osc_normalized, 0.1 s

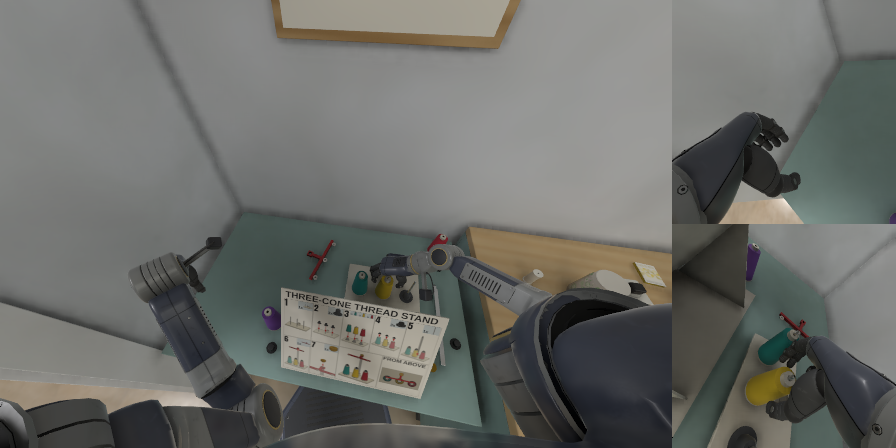R 392 -233 115, 0 0 -100, 50 86 0, 61, tips 15 9 124, 24 85 125, 6 85 125, -10 40 62, -22 39 56. L 422 318 256, 0 0 -100, -76 -64 0, 50, tips 15 -15 124, 21 -79 126, 4 -79 125, -12 -80 122, -27 -82 109. Base. Camera 107 -14 823, 61 -10 -78, -16 -99 0

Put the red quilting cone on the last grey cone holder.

[0.000, 0.000, 0.000, 0.000, 0.000, 0.000, -0.30, 0.000, 0.000, 0.000, 0.000, 0.000, 0.000, 0.000, 0.000, 0.000, 0.001, -0.003, 0.010, 0.000, 0.000, 0.000, 0.000, 0.000, 0.000, 0.000, 0.000, 0.000, -0.04, 0.000, 0.000, 0.000, 0.000, 0.000, 0.000, 0.000, 0.000, 0.000, 0.000, 0.000, 0.000, 0.000, 0.000, 0.000, 0.000, 0.000, 0.000]
